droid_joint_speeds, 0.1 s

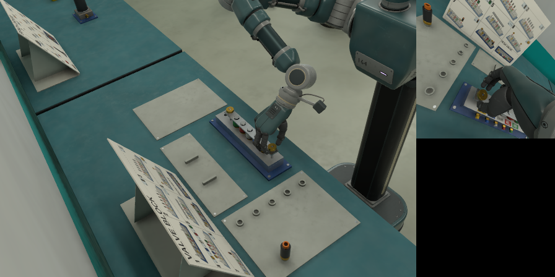R joints 114 28 -122 129 -124 72 -67, 454 -20 896, -1 -1 -100, 100 -5 -1, 32, tips 15 23 124, 23 70 125, 6 71 126, -10 40 66, -22 39 59. Torso joints 630. Base. Camera 957 577 1733, -31 -63 -71, -84 54 -11

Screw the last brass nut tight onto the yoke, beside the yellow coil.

[0.28, 0.45, -0.45, -0.10, -0.05, -1.66, -1.96, 0.67, 0.000, 0.000, 0.000, 0.000, 0.000, 0.000, 0.000, 0.000, 0.000, 0.000, 0.000, 0.000, 0.000, 0.000, 0.000, 0.000, 0.000, 0.000, 0.00]
